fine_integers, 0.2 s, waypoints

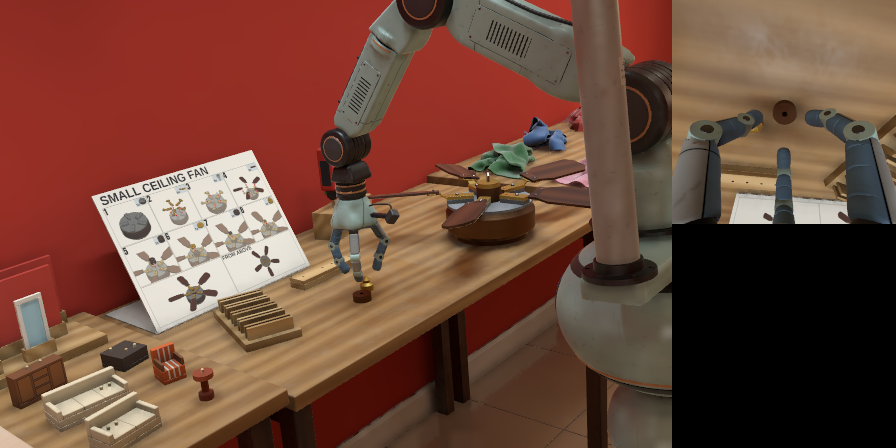R 551 10 68, -1 0 -100, 39 92 -1, 55, tips 0 -36 147, 31 18 146, -31 17 147. Base. Camera -485 1115 617, 67 -68 -29, -73 -67 -11
55130,1013,6757,-6241,-30714,89,5504,0,-3554,14675,3071,1796,14636,-3083,1747,14689,0,0,0

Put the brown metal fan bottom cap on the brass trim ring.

54953,1286,6448,-6209,-30699,70,5547,0,-3538,14721,3049,1809,14611,-3061,1775,14608,5,0,0
